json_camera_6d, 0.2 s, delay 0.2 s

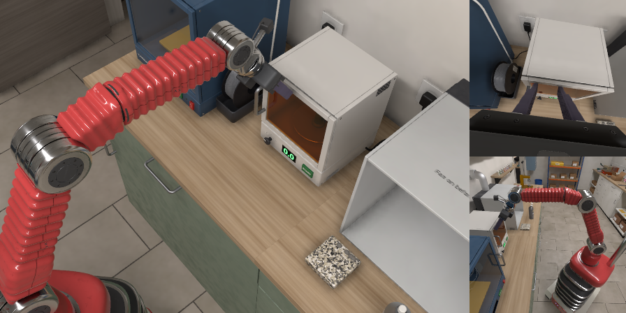R 108 -173 1294, 43 18 88, 65 62 -45, 52. Camera 1228, 0 -59 -81
{"arm": {"position": [0.108, -0.173, 1.294], "rotation": [0.627, -0.765, -0.149, 0.648, 0.618, -0.446], "gripper": 0.052}}

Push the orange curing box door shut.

{"arm": {"position": [0.095, -0.168, 1.281], "rotation": [0.621, -0.768, -0.154, 0.648, 0.614, -0.450], "gripper": 0.092}}
